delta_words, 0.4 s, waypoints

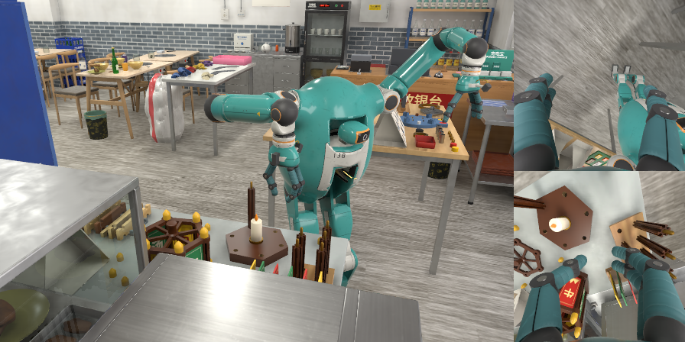R 74 503 1022, 1 100 2, 80 0 -60, 35, tips 0 -27 146, 12 26 147, -12 25 146. L 735 386 1413, 0 100 0, -93 0 -38, 126, tips 0 75 145, 12 -74 147, -12 -74 147. Base. Camera 756, 0 39 92, 100 0 0

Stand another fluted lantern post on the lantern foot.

R right 41 down 27 near 94 tipnear 1 cw 9 tipleft 1 open 1t500500500i500500500m500501500 L right 0 tipaway 0 B500500500
